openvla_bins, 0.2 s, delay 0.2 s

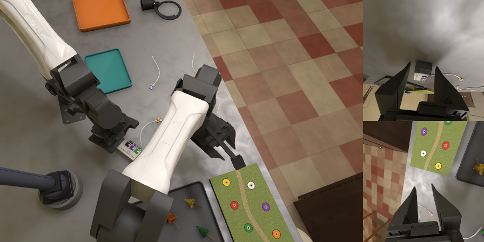R 117 79 660, 38 47 80, -70 71 -9, 37. L -194 55 759, 31 65 69, 59 -70 40, 59. Camera 733, 7 -44 -89

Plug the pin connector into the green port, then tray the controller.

128 128 128 128 128 128 126 128 128 128 128 128 128 89
